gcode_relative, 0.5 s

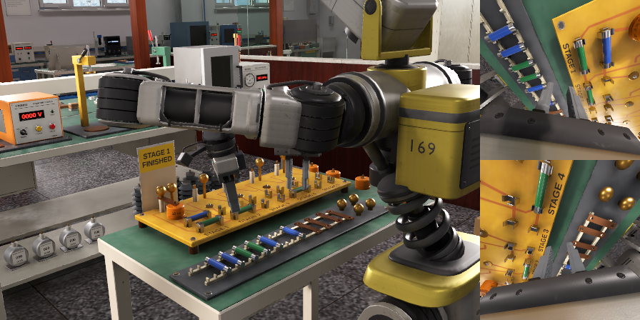R 350 -74 85, -9 15 -98, -84 -54 0, 27. L 349 137 91, -8 -15 -98, 85 -53 1, 27. Base. Camera -460 820 483, 73 -63 -27, -66 -75 -3

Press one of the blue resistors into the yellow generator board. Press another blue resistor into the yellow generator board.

T1 G91 G1 X-65.8 Y85.6 Z-13.9 A-0.3 B-0.2 C42.0 S27.4
T2 G91 G1 X-66.9 Y91.5 Z-18.6 A0.2 B-0.1 C-43.1 S27.4
